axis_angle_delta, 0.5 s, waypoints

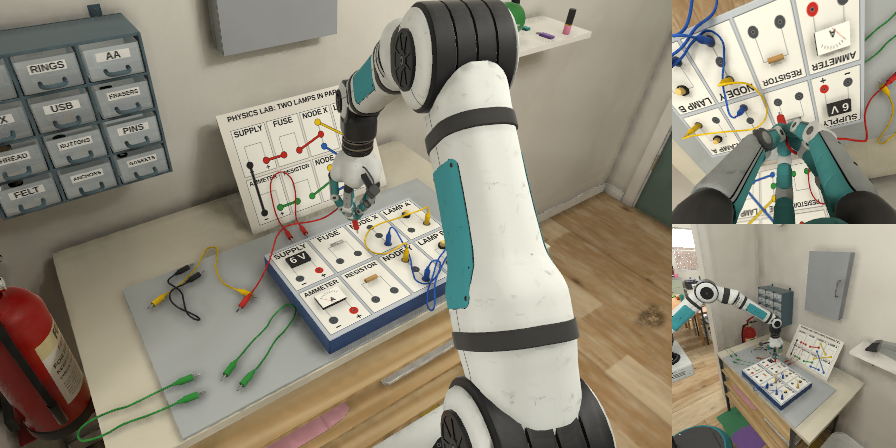R 638 -208 179, 0 0 -100, 94 35 0, 4, tips 0 -6 149, 10 -1 147, 5 10 148, -7 10 148, -11 -2 148. Base. Camera -35 255 811, 66 -41 -63, -52 -85 1

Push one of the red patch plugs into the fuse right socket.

position: 0.2 13.8 13.3; rotation: -0.01 0.02 -1.00 10.8; gripper: 0.0; thumb: 0.0 0.9 -0.5; index: -0.4 -0.2 -0.2; middle: -0.2 -0.6 -0.3; ring: 0.3 -0.5 -0.3; little: 0.5 0.0 -0.3
base: 0.0 0.0 0.0
